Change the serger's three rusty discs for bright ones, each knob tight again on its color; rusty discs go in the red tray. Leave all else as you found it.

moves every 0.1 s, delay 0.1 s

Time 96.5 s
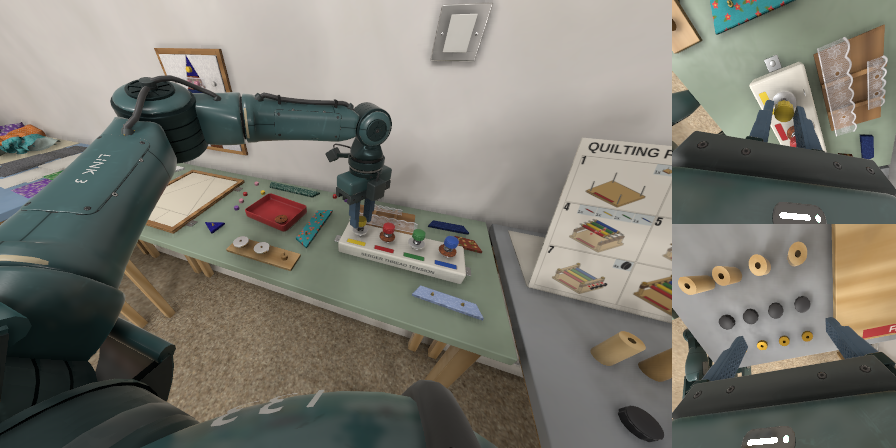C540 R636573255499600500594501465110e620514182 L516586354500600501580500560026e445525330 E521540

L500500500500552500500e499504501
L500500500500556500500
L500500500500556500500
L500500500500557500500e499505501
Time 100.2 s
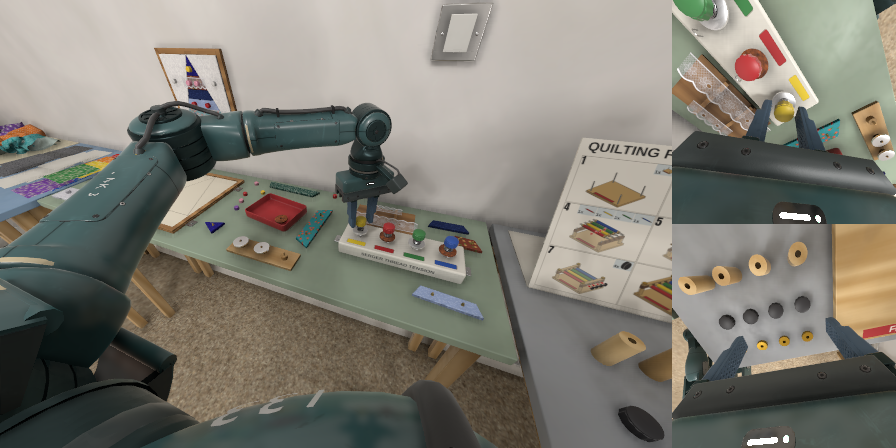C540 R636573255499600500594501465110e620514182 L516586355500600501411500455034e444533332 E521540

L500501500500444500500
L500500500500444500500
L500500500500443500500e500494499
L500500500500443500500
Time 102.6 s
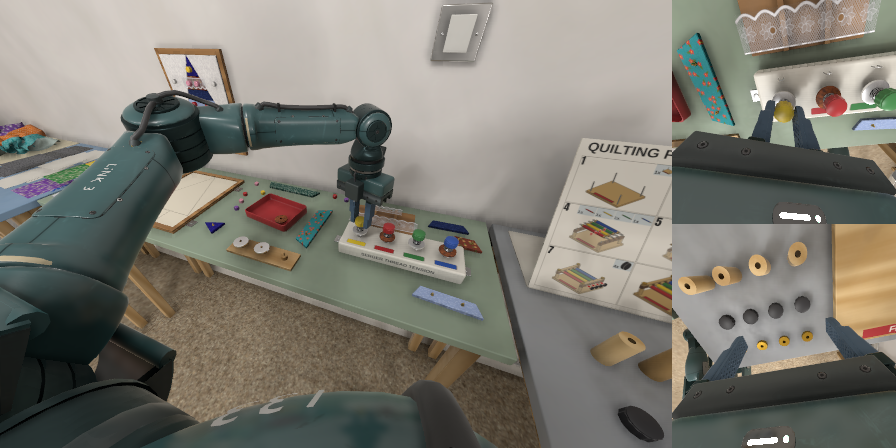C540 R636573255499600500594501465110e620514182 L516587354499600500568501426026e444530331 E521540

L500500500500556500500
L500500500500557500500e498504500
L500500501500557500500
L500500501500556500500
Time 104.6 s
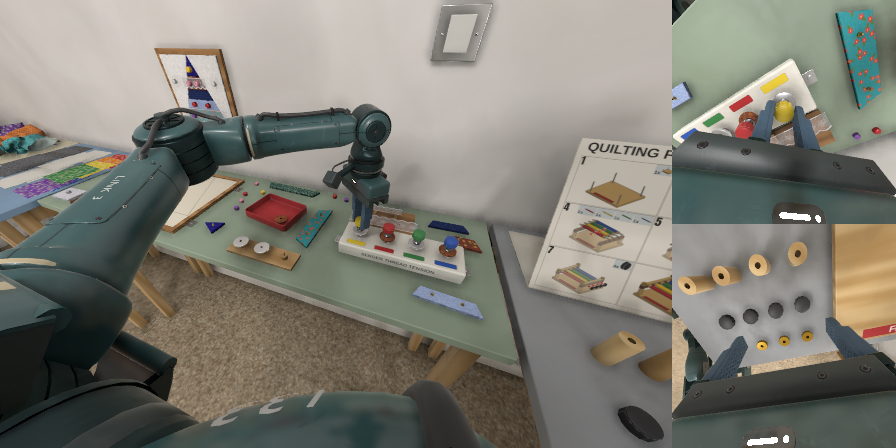C540 R636573255499600500594501465110e620514182 L516587354500600500457499590026e444535332 E521540

L500500501500453500508
L500500500500444500500
L500500500500444500500e499495499
L500500500500444500500
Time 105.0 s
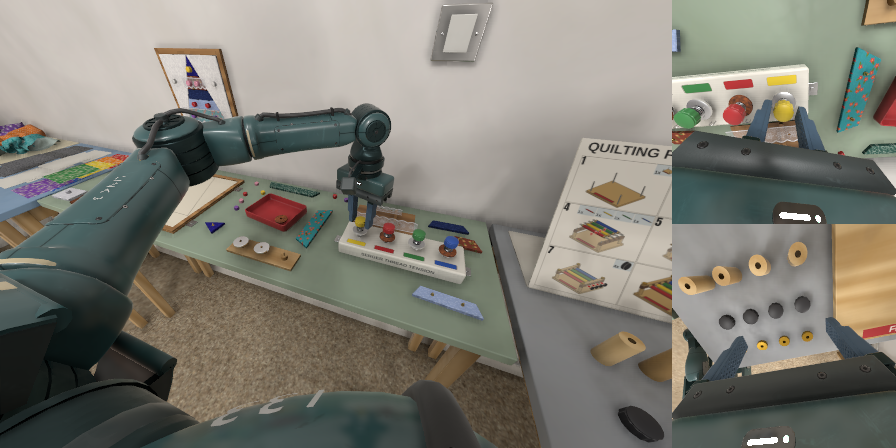C540 R636573255499600500594501465110e620514182 L516587355500600500416499555034e444535332 E521540

L500499500500443500500
L500500499500444500500e501497500
L500500499500443500500
L500500500500443500500
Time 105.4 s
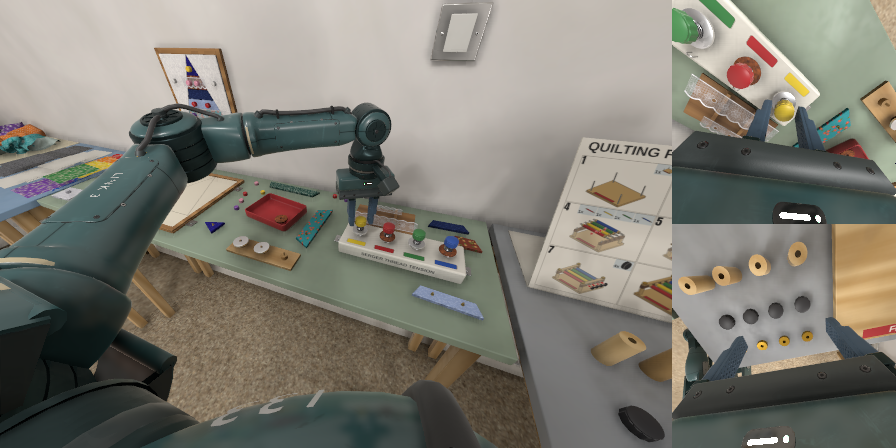C540 R636573255499600500594501465110e620514182 L516587355500600501403500475034e444533332 E521540

L500500500499443500500e500495499
L500500500499444500500
L500500500500444500500
L500500500500444500500e499495499
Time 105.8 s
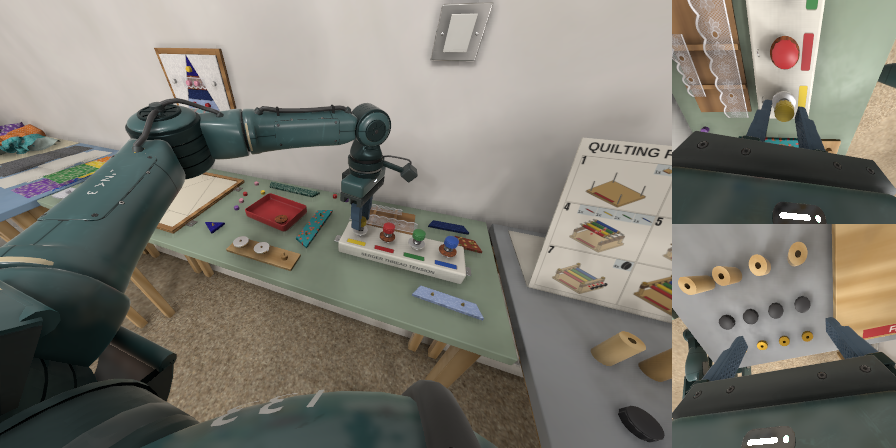C540 R636573255499600500594501465110e620514182 L516587355500600500454500411034e444532332 E521540

L500500500500444500500
L500500500500443500500
L500500500500443500500e500495499
L500500500500443500500
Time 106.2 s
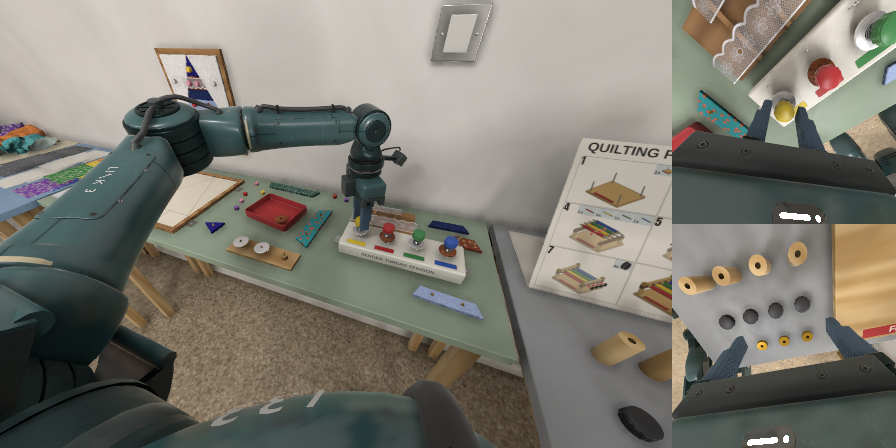C540 R636573255499600500594501465110e620514182 L516587354500600501535501406034e444530332 E521540

L500500500499444500500
L500500500499444500500e501495499
L500500500500443500500
L500500500500444500500
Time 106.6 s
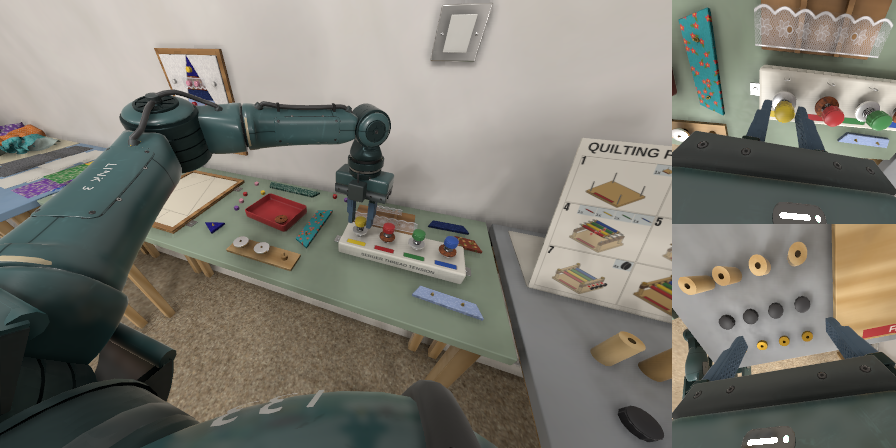C540 R636573255499600500594501465110e620514182 L515587355500600500593500463034e444528331 E521540

L500500500500444500500e501494499
L500500500500444500500
L500500499500444500500
L500500500500443500500e501493498
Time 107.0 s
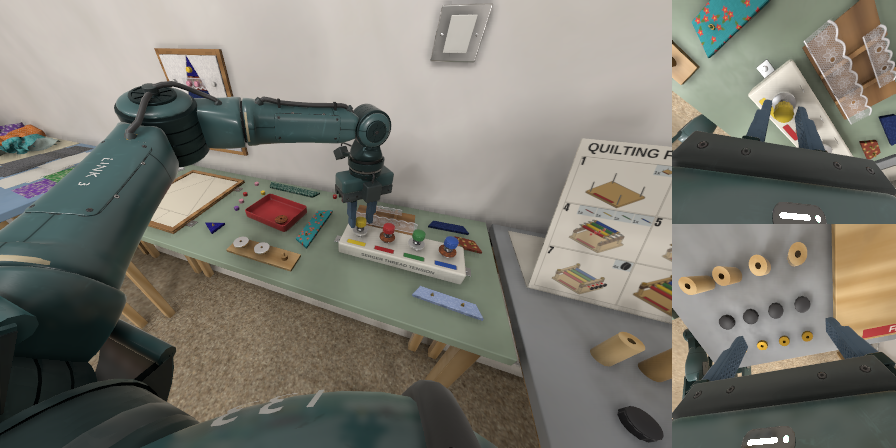C540 R636573255499600500594501465110e620514182 L516587355500600501590500544034e444526331 E521540

L500500500500444500500
L501499500500444500500
L500500500499448500500e502493498
L500500500500467500500
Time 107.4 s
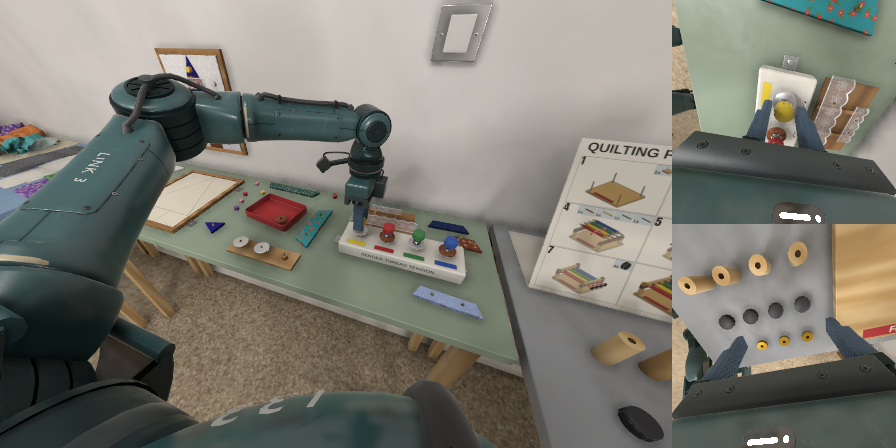C540 R636573255499600500594501465110e620514182 L516587354500600501528500596034e445524330 E521540

L500500500500487500500
hold
hold
L500500500500524500482
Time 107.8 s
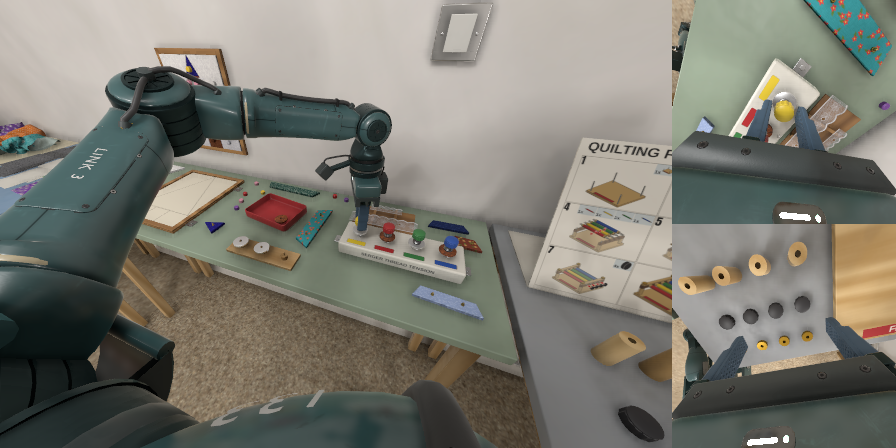C540 R636573255499600500594501465110e620514182 L516587354500600500498500600034e445522330 E521540

L499500500500547500500
L499500500500555500500e498507502
L499500500500556500500
L499500501500557500500e498505501
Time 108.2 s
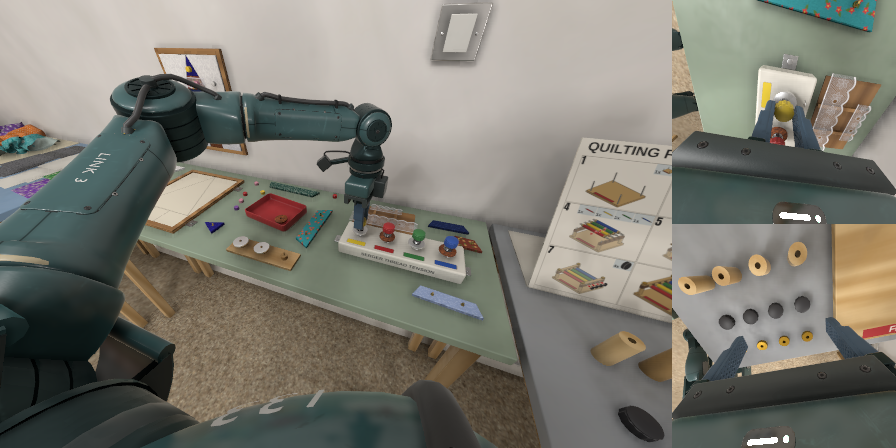C540 R636573255499600500594501465110e620514182 L516587354499600500549500587026e445524330 E521540

L499500501500557499500
L500500501500556499500e499504501
L500500501501556499500
L500500501501556499500
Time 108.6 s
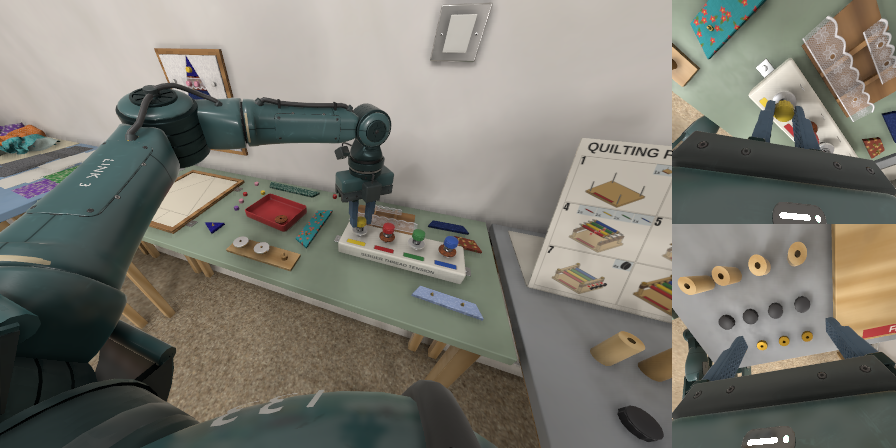C540 R636573255499600500594501465110e620514182 L516587354499600500598501522026e444527331 E521540

L500500501500554500500e500505501
L500500501500541500500
L500500501500527500500
L500500501500520499500
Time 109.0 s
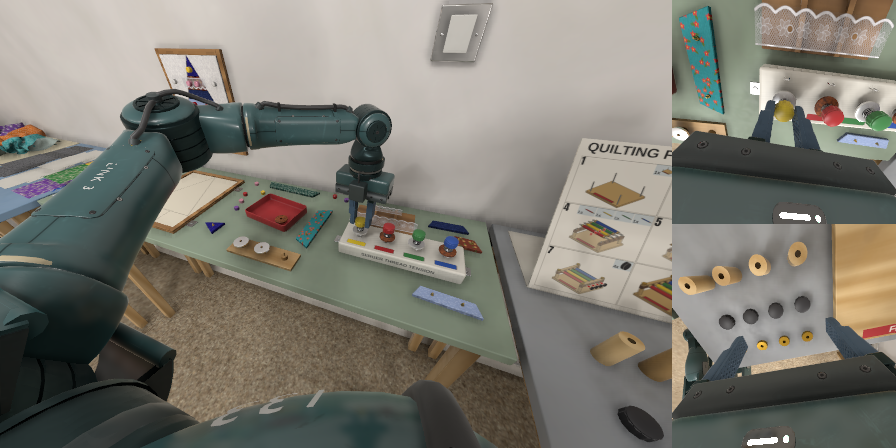C540 R636573255499600500594501465110e620514182 L516587354499600500587501450026e444529331 E521540

L500500501500519499500
L500500501500519500500
L500500501500521500500e500500500
L500500501500534499500
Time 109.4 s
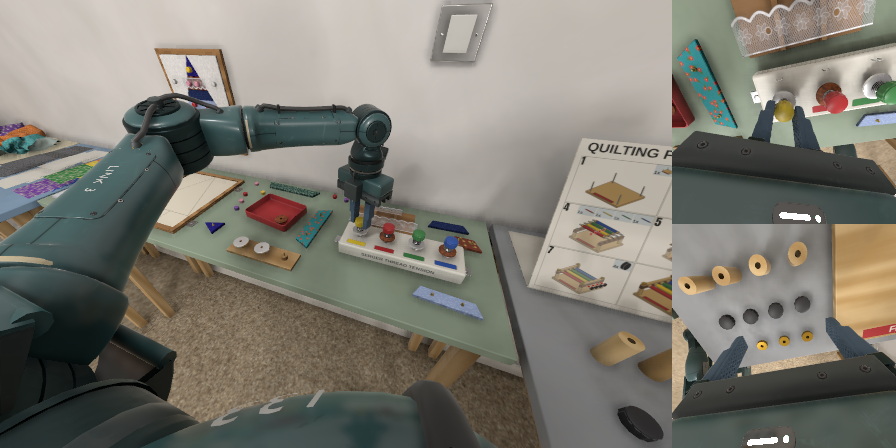C540 R636573255499600500594501465110e620514182 L516587354499600500568501427026e444530332 E521540

L500500501500547499500e499501500
L500500501500554500500
L500500501500557500500
L500500501500556500500e498503500
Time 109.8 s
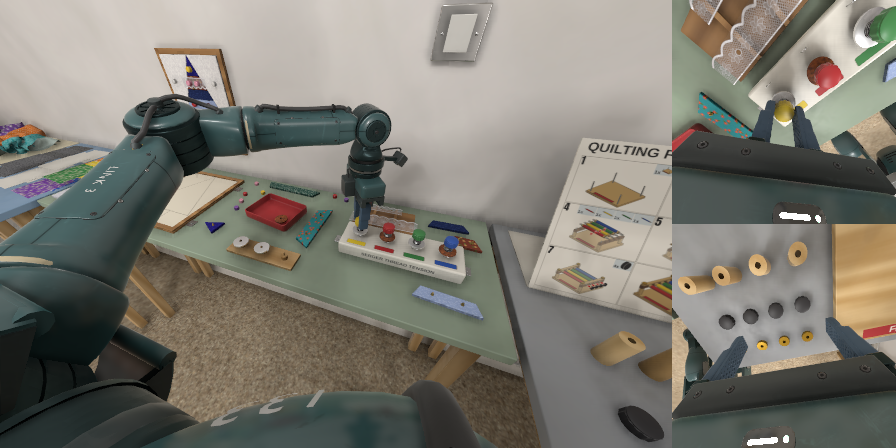C540 R636573255499600500594501465110e620514182 L516587354499600500512500401026e444531332 E521540

L500500501500557500500
L500500500500556499500
L500500500500556499500e498501500
L500500500500557500500
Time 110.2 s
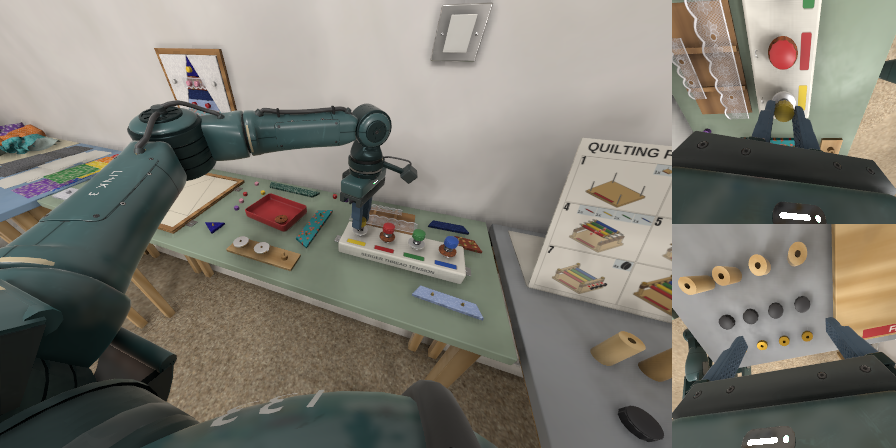C540 R636573255499600500594501465110e620514182 L516587354500600500435500424026e444533332 E521540

L500500500501554500500
L500500500500486500500e500499500
hold
hold
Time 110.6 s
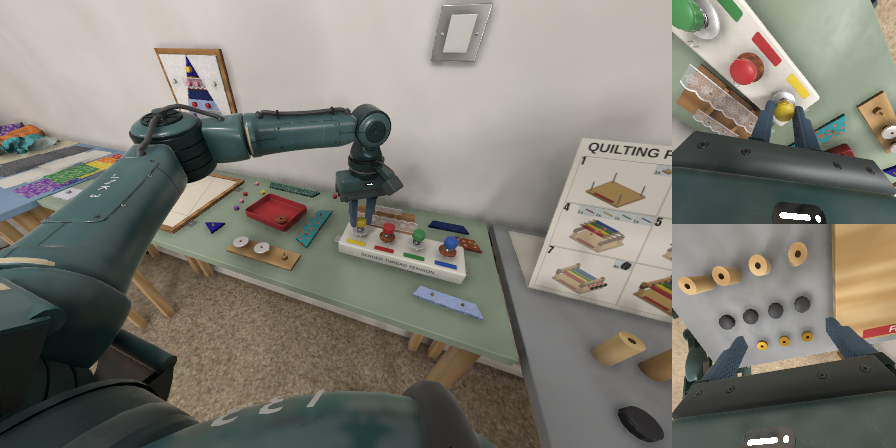C540 R636573255499600500594501465110e620514182 L516587354500600500407500463027e444533332 E521540

hold
hold
L500500500500510500500
L500500500500518500500
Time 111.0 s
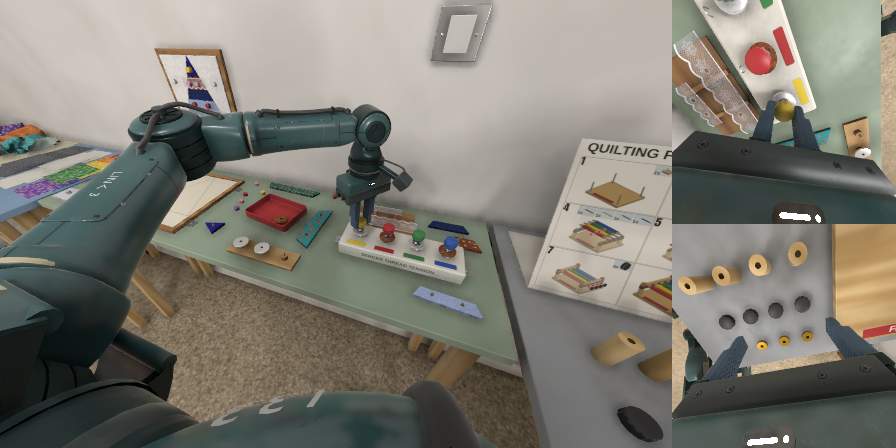C540 R636574255499600500594501465110e620514182 L516587354500600500415500447025e444533332 E521540

L500500500500515500500
hold
hold
L500500500500503499510
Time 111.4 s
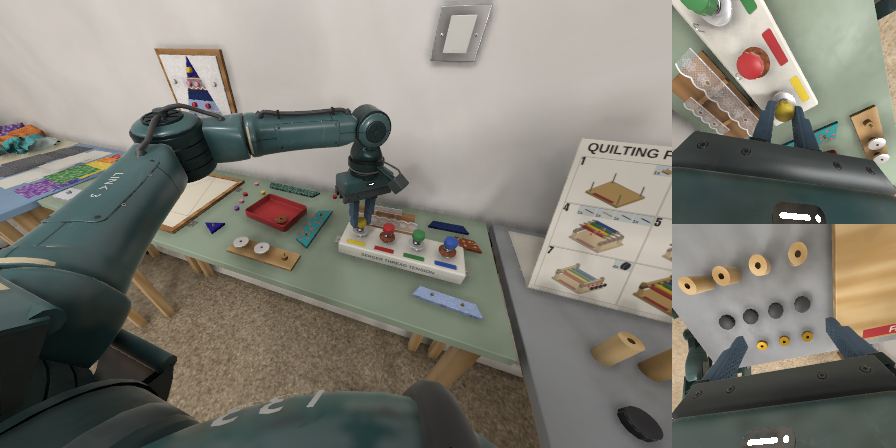C540 R636574255499600500594501465110e620514182 L516587355499600500408500460024e444533332 E521540

hold
hold
hold
L500499500500501500500
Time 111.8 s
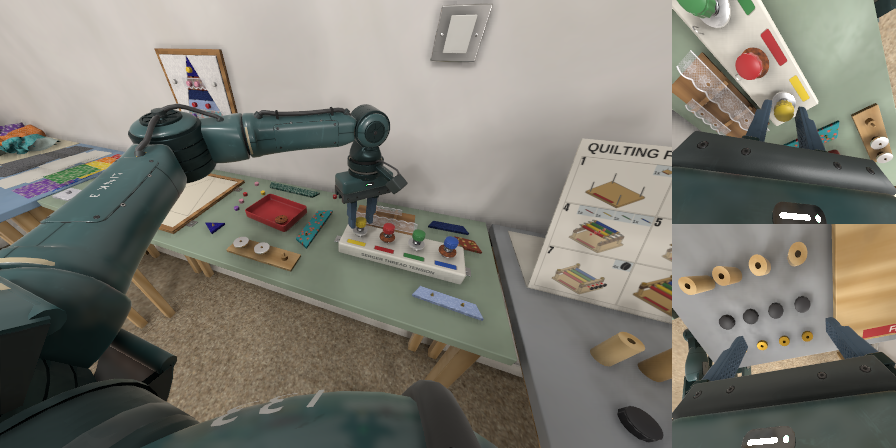C540 R636574255499600500594501465110e620514182 L516587355500600500407500463034e443534332 E521540

L500497500500507500500
L500494500500513500500
L500490500500516500500
L502487499500516500500
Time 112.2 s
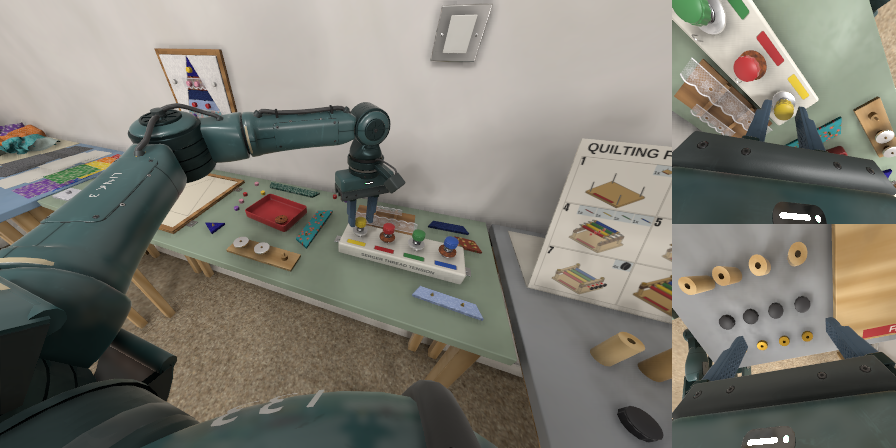C540 R636574255499600500594501465110e620514182 L516586354500600500404500472034e443533332 E521540

L510489496500516500500
L519493493500517500500e518495500
L523497491500517500500e522495500
L524499491501516500500
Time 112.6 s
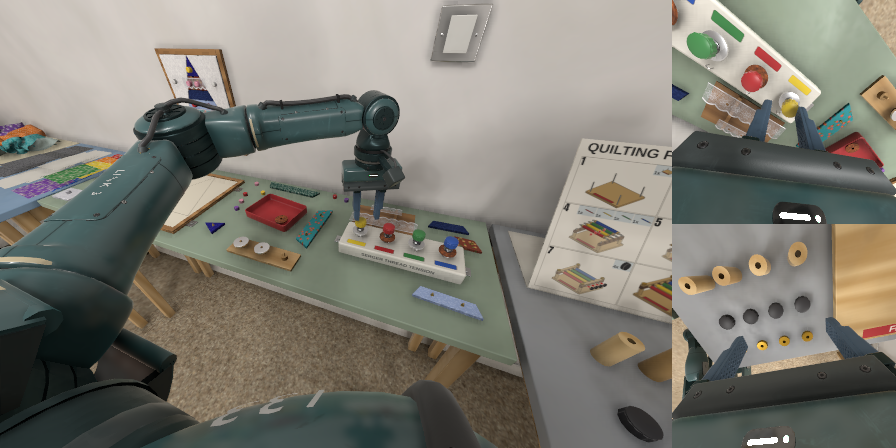C540 R636573255499600500594501465110e620514182 L520581353500600500400500496034e447532332 E521540

L524501491501516500500
R500500500 L522505491500516500500
L514510494500517500500
L505514498500515500500
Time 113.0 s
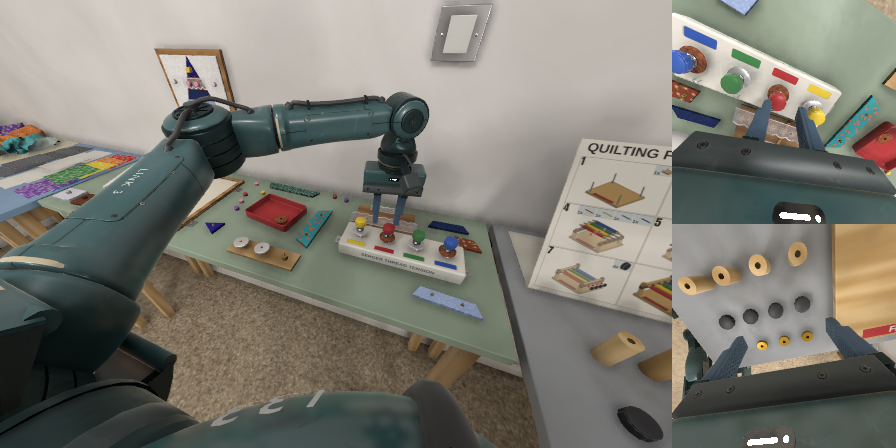C540 R636574255499600500594501465110e620514182 L530582349500600500402500521034e457532332 E521540

L500512500500509500500
L500508500500507500500
L500504500500523499500
L500501500500543499500e498500500
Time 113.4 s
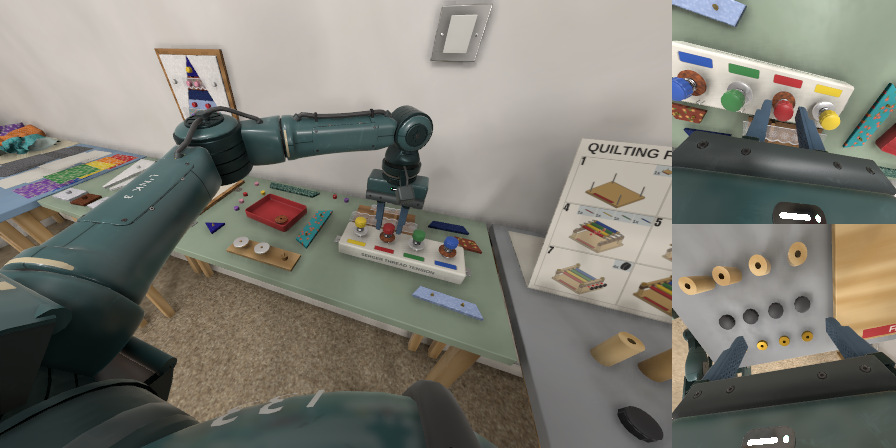C540 R636573255499600500594501465110e620514182 L531587348499600500407499537034e458535332 E521540

L499500501500552500500
L500499501501551500500
L500500500500533500500
L500500500500512500500
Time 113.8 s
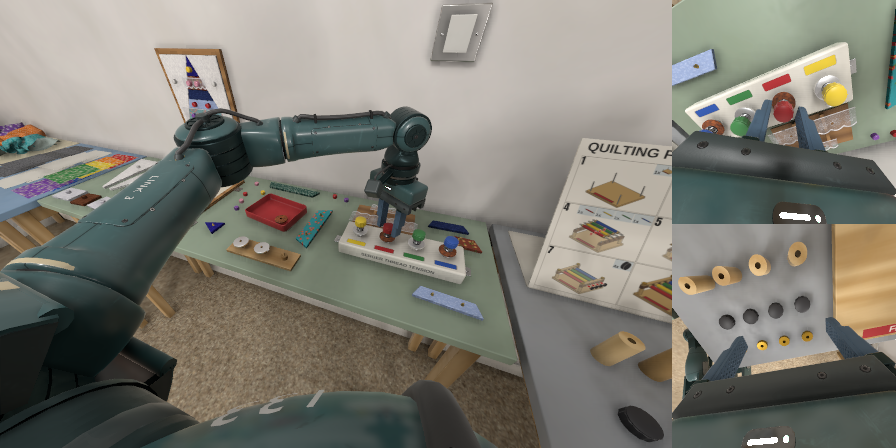C540 R636573255499600500594501465110e620514182 L531587349500600500451500587034e457535332 E521540

hold
L500500500500500500481
L500500500
hold
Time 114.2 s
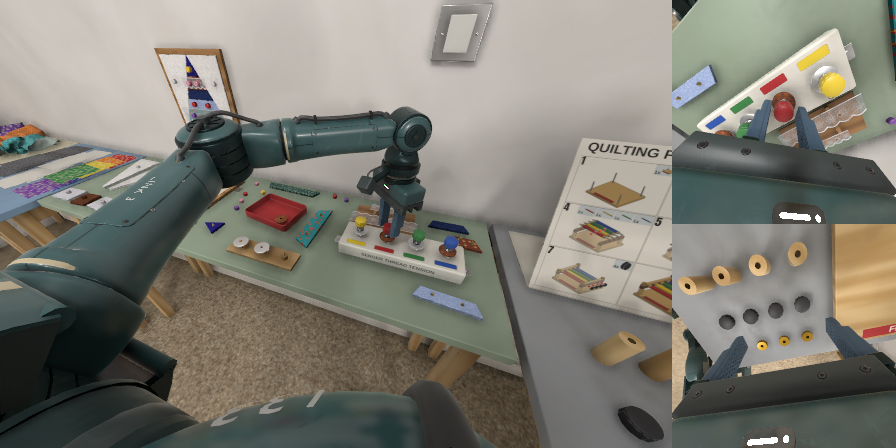C540 R636573255499600500594501465110e620514182 L531587349500600500461500592033e458536332 E521540

hold
hold
hold
L500500500500477500500e501497500
L501500500500454500500
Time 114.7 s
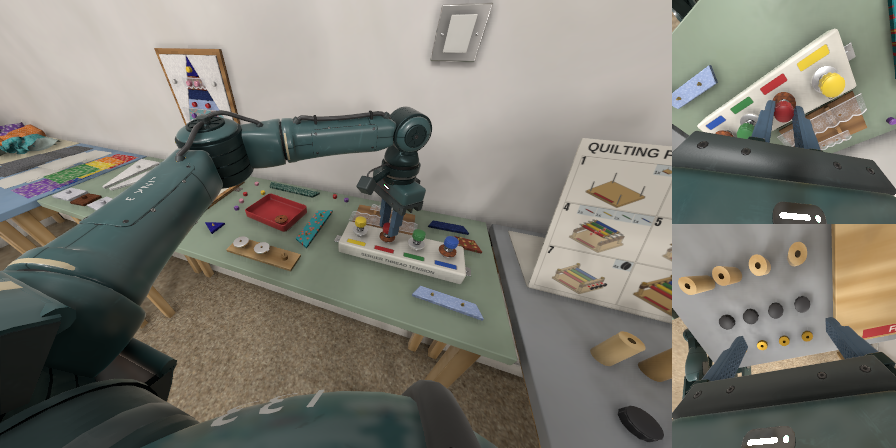C540 R636573255499600500594501465110e620514182 L531587349500600500461500592026e458536332 E521540

L501500500500444500500e499495499
L500500500500443500500
L500500500500443500500
L500500501500443500500e502497500
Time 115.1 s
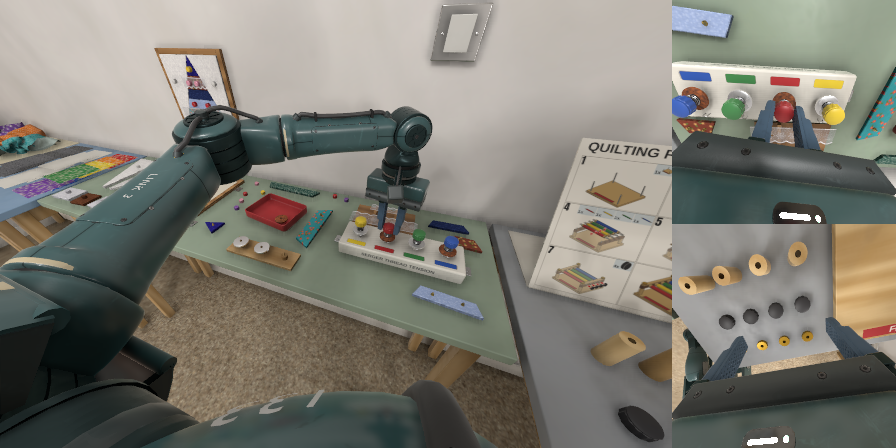C540 R636573255499600500594501465110e620514182 L531587349500600500409500542026e457534332 E521540

L500500501499444500500
L500500501499444500500e500494499
L500500501500444500500
L500500500500444501500
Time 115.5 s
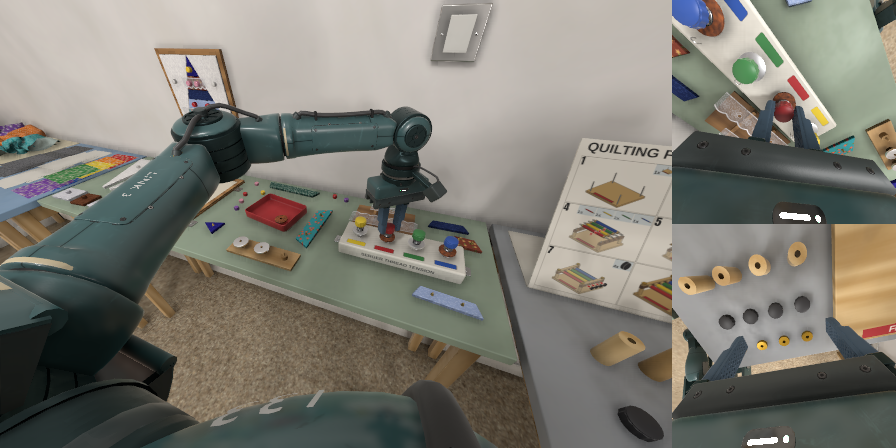C540 R637573255499600500594501465110e620514182 L531587349500600500408500461026e458533332 E521540

L499500500499443501500
L499500500499444501500e501495499
L499500500499444501500
L499500500499444501500
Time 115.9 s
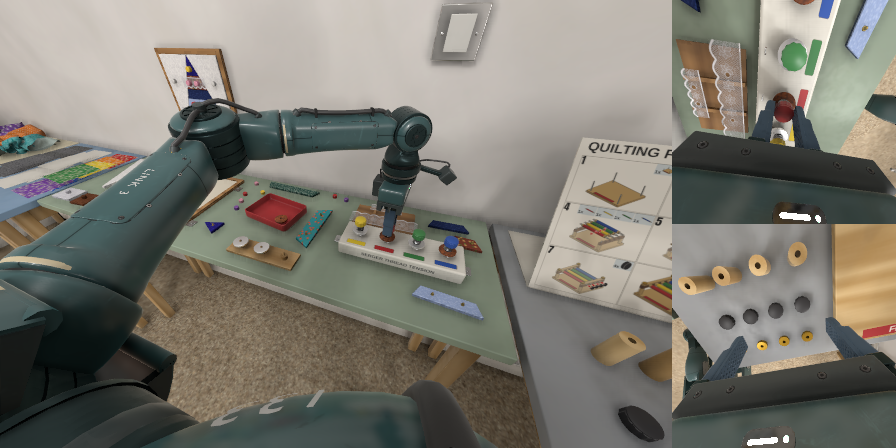C540 R636573255499600500594501465110e620514182 L531586349500600501467501406026e457531331 E521540

L499500500499443501500e501495499
L499500500499444500500
L499500499499444500500e501493499
L499500499499444500500
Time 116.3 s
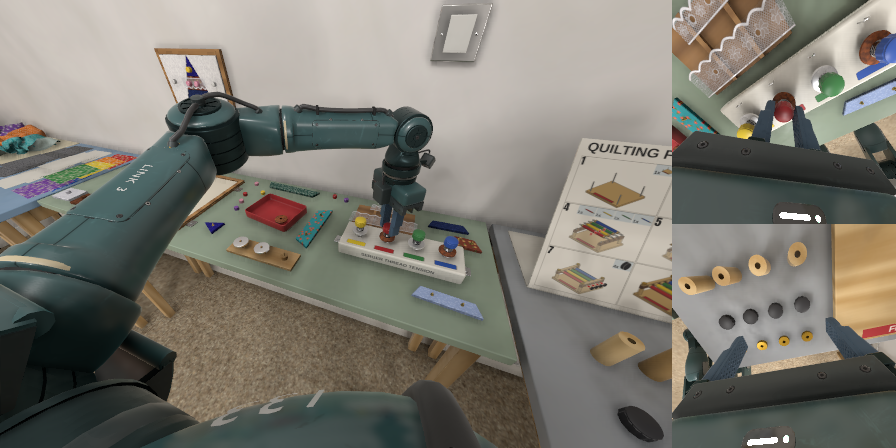C540 R636573255499600500594501465110e620514182 L531587349500600501548501412026e458529331 E521540

L499500499499444500500
L499500499499443500500e500493498
L500500499499444500500
L500500499499444500500
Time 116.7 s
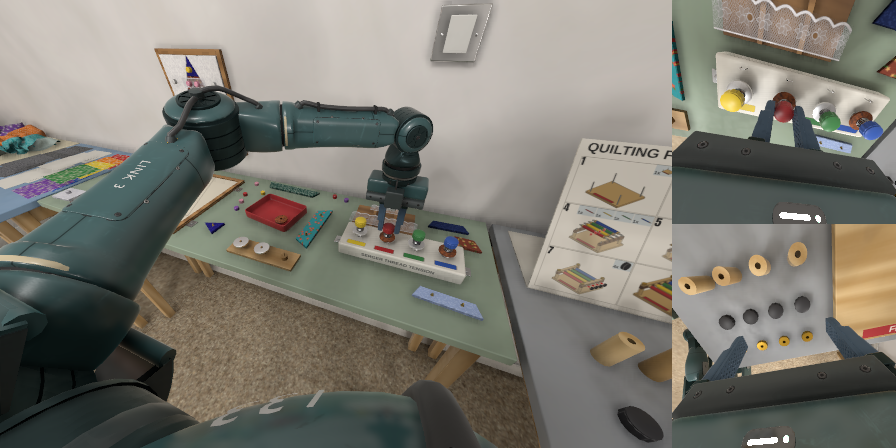C540 R636573255499600500594501465110e620514182 L531587349500600501597501476026e458527330 E521540

L500500499499444499500e500495499
L500500499499444499500
L500500499499444500500e501493498
L500500499499444500500
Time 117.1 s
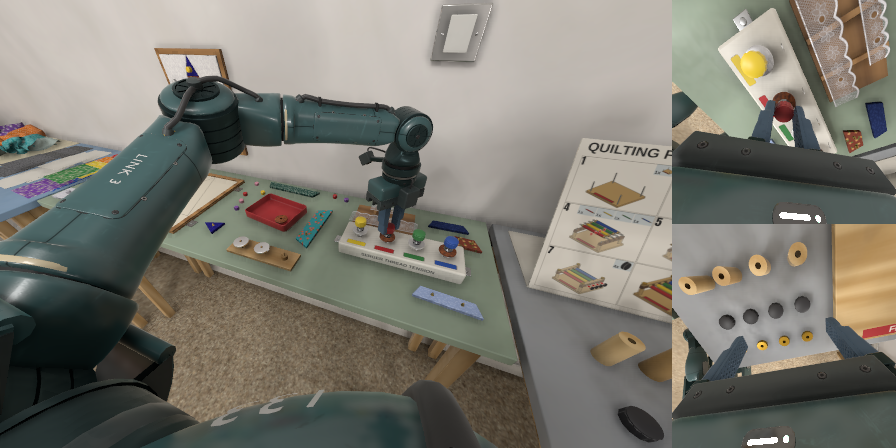C540 R636573255499600500594501465110e620514182 L531587349500600501583500555026e459524330 E521540

L500500499499444500500e502491497
L500501499499447500500
L501501499500466500500
hold
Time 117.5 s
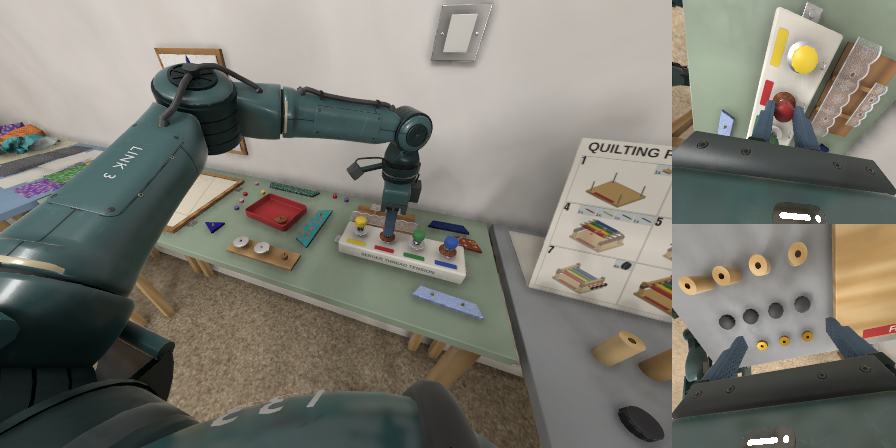C540 R636573255499600500594501465110e620514182 L531586349500600501517499599026e459521329 E521540

hold
hold
L500500500500500500500
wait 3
L501500500500524500510
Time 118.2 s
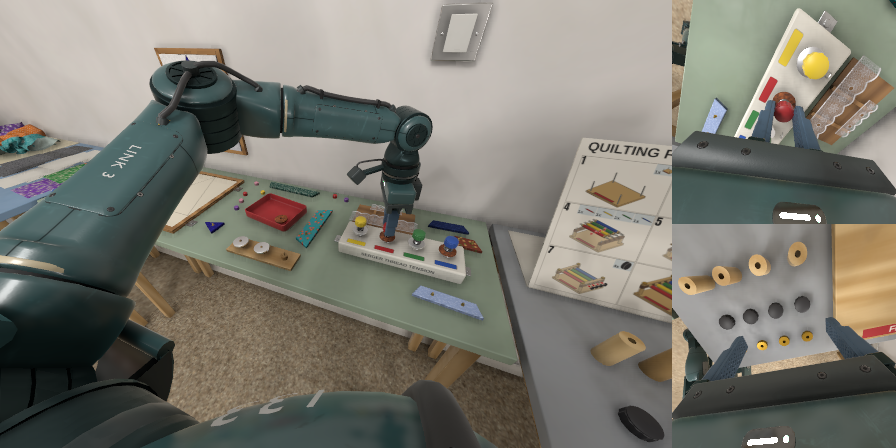C540 R636573255499600500594501465110e620514182 L531586349500600501506499600026e459520328 E521540

L501500499500547500508
L500501500500556500500e499507502
L500501500500557500500
L500500501500557500500
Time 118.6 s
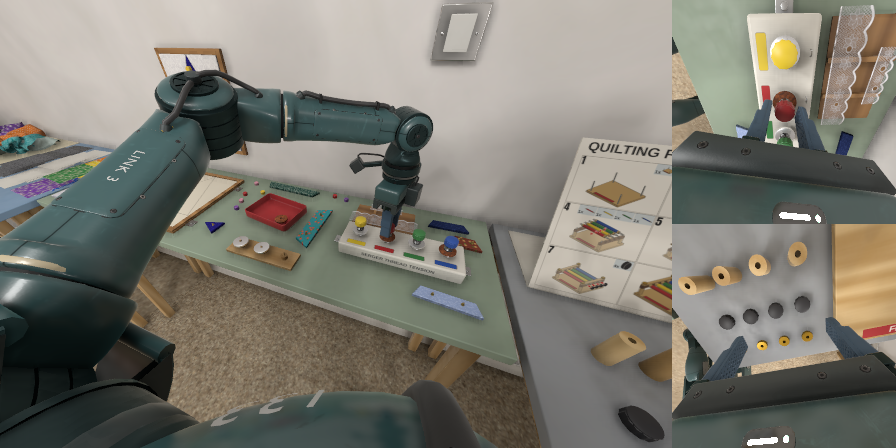C540 R636573255499600500594501465110e620514182 L531586349500600500565500576034e459523329 E521540

L500500500500557500500e498507502
L500500500500556499500
L500500500500556500500e498505501
L499500500500556500500
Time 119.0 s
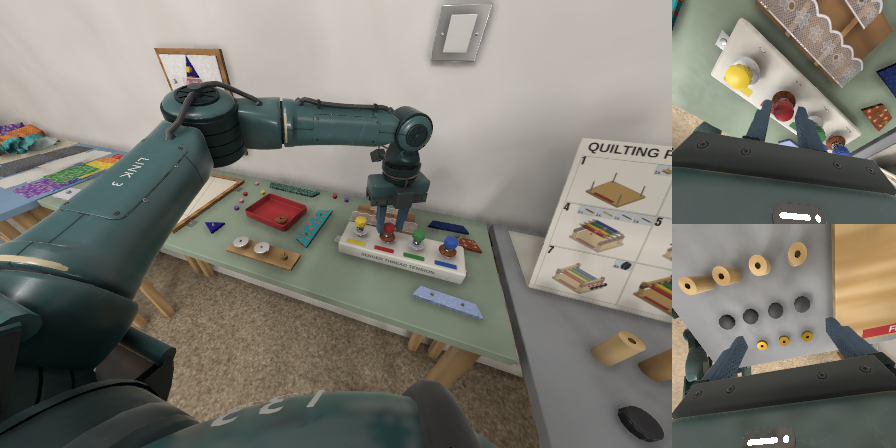C540 R637573255499600500594501465110e620514182 L531587349500600500600500503034e458526330 E521540

L500499500501557500500e499504501
L500500500500556499500
L500501500500556500500e500505501
L500501501500557500500
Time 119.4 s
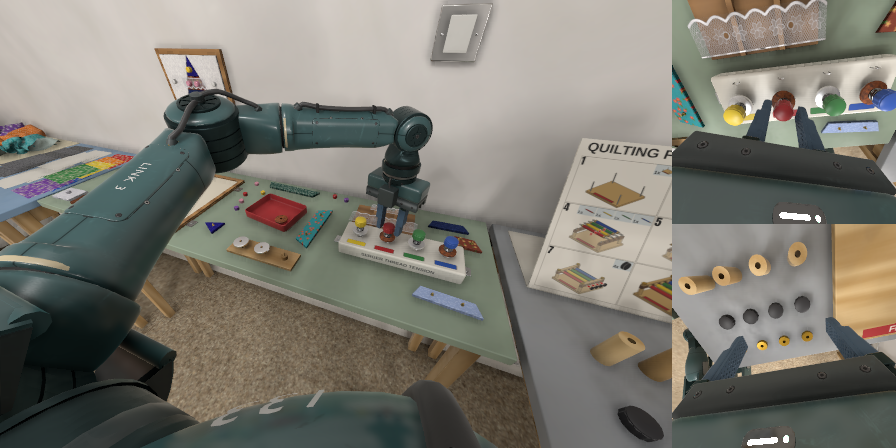C540 R637573255499600500594501465110e620514182 L531587349500600500570500428034e458529331 E521540

L500499500501557500500
L500500500501556500500e499502500
L500500500500556500500
L500499500500556500500
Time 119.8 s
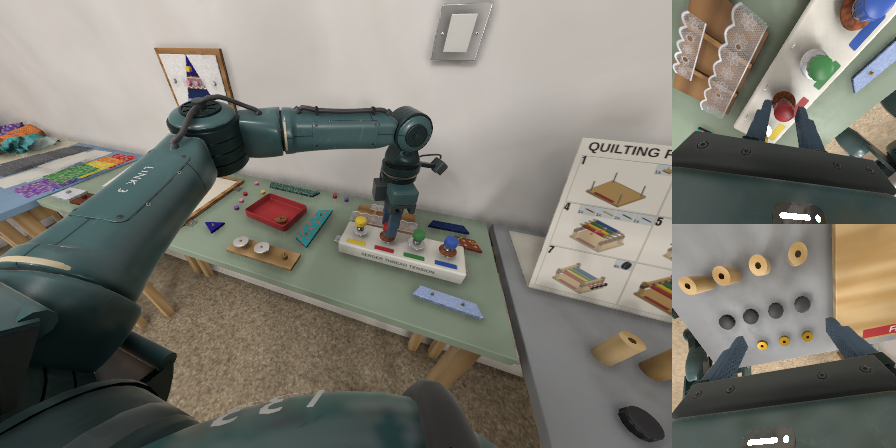C540 R636573255499600500594501465110e620514182 L531586349500600501493501400034e458530331 E521540

L500500500500556500500e500505501
L500500500500557500500
L500500500500557500500e499501500
L500501500500557499500
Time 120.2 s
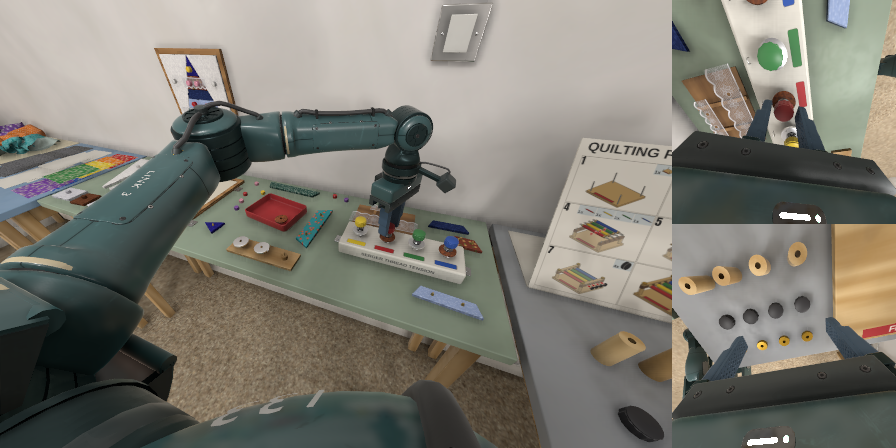C540 R637573255499600500594501465110e620514182 L531586349499600500421500438034e458533332 E521540

L500500500500557499500
L500500500500556500500e499503500
L500500500501549500482
L501500500501510500500
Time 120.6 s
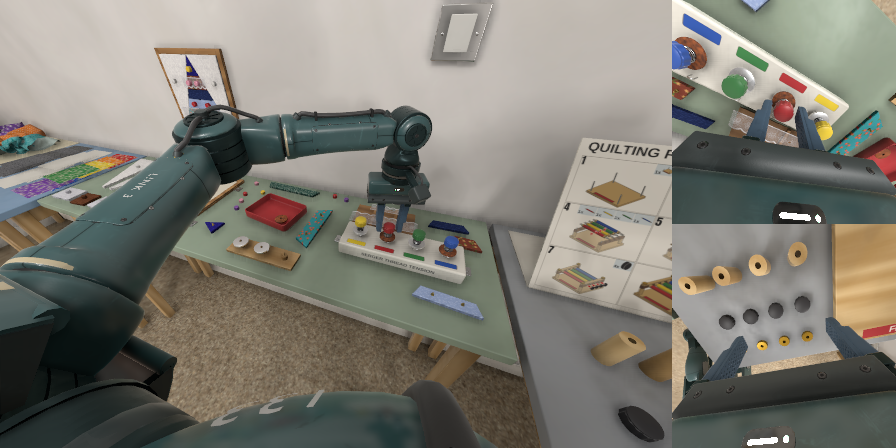C540 R636573255499600500594501465110e620514182 L531586349500600500401500516034e458534332 E521540

L500500500500468500500e501498500
L500500500499447500500
L500500500500443500500e499494499
L500500500500443500500
